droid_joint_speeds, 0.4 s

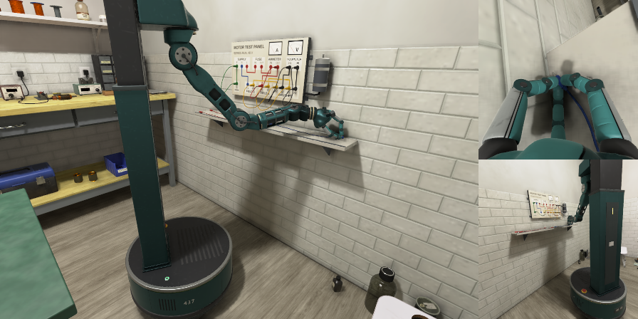R joints 5 35 67 -61 -25 -121, 761 -147 817, 67 -35 -65, -58 30 -76, 7, tips 0 -9 150, 12 7 152, -11 7 152. Torso joints 518. Base. Camera -40 -1054 1133, 30 88 -37, 95 -32 1

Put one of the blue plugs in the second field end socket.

[0.00, 0.00, 0.05, 0.07, -0.04, -0.07, 1.00, 0.000, 0.000, 0.000, 0.000, 0.000, 0.000, 0.000, 0.000, 0.000, 0.000, 0.000, 0.000, 0.000]
